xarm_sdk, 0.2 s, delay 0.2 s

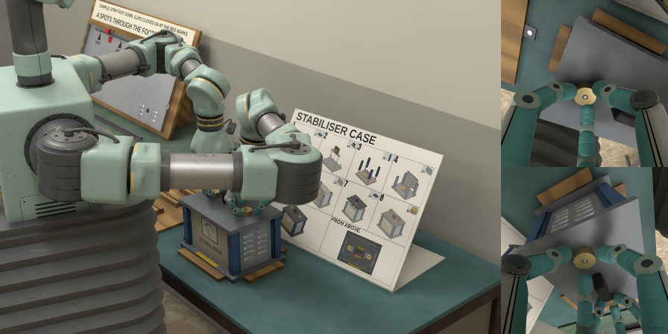R 425 10 145, -6 19 -98, -79 59 17, 33, tips 0 -25 146, 21 12 147, -21 13 146. L 389 125 144, 0 0 -100, 95 -32 0, 21, tips 0 19 147, 14 -11 146, -18 -6 147. Base. Camera -61 -1397 909, 30 86 -41, 94 -35 -3
right.set_servo_cartesian([425.3, 10.0, 145.4, 170.4, 6.7, -127.7])
right.set_gripper_position(197)
right.move_thumb(0.0, -24.7, 146.3)
right.move_index(21.3, 11.9, 146.8)
right.move_middle(-20.6, 12.8, 146.2)
left.set_servo_cartesian([389.4, 125.1, 143.7, 179.8, -0.2, 71.5])
left.set_gripper_position(127)
left.move_thumb(0.0, 18.9, 147.3)
left.move_index(14.1, -10.6, 145.9)
left.move_middle(-18.3, -6.2, 146.8)
base.move(0.0, 0.0, 0.0)

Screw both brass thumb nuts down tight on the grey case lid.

right.set_servo_cartesian([424.2, 9.6, 144.1, 173.0, 4.9, -127.5])
right.set_gripper_position(196)
right.move_thumb(0.0, -24.0, 146.3)
right.move_index(21.1, 11.9, 146.9)
right.move_middle(-20.5, 13.1, 146.2)
left.set_servo_cartesian([389.6, 124.9, 156.1, 179.8, -0.1, 71.2])
left.set_gripper_position(246)
left.move_thumb(0.0, 33.7, 146.2)
left.move_index(26.3, -17.1, 146.4)
left.move_middle(-28.8, -15.0, 146.3)
